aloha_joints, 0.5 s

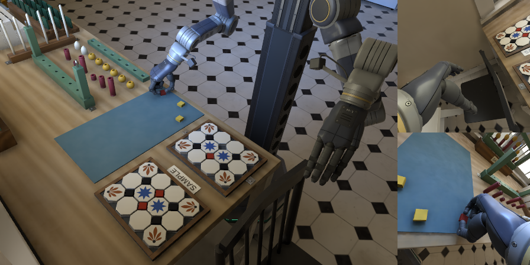R joints -29 -28 18 122 -13 -65 38, 340 -235 4, 0 0 -100, 93 -36 0, 8, tips 17 30 107, 18 62 108, 7 44 73, -10 40 65, -21 39 58. L joints 73 46 -39 112 42 -104 4, 422 420 231, 0 0 -100, -98 -19 0, 96, tips 15 12 123, 21 -106 124, 4 -106 125, -13 -107 122, -28 -104 102. Torso joints 603. Base. Camera 952 539 741, -53 -49 -69, -71 71 4
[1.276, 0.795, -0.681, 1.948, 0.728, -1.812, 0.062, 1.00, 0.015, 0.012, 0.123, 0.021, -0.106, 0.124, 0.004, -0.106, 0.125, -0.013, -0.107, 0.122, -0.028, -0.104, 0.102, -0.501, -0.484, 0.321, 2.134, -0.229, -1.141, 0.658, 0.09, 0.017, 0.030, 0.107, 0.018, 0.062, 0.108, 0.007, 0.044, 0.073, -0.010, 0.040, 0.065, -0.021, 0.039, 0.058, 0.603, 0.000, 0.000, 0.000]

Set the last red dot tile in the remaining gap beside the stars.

[1.276, 0.795, -0.681, 1.947, 0.728, -1.812, 0.062, 1.00, 0.015, 0.012, 0.123, 0.021, -0.106, 0.124, 0.004, -0.106, 0.125, -0.013, -0.107, 0.122, -0.028, -0.104, 0.102, -0.560, -0.390, 0.277, 2.228, -0.229, -1.299, 0.559, 0.00, 0.018, 0.036, 0.104, 0.019, 0.054, 0.105, 0.007, 0.044, 0.067, -0.010, 0.040, 0.059, -0.021, 0.040, 0.055, 0.603, 0.000, 0.000, 0.000]
